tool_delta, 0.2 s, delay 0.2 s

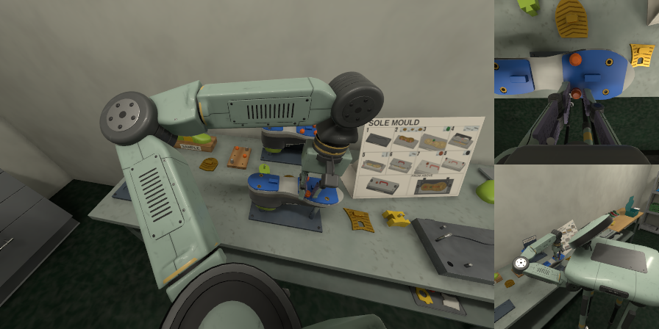R 165 359 261, 0 100 0, 98 0 -21, 22. Base. Head -12 45. Camera 1350, 0 71 71, 100 0 0

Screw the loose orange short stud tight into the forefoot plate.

R500500501500500512478 B500500500 E499500
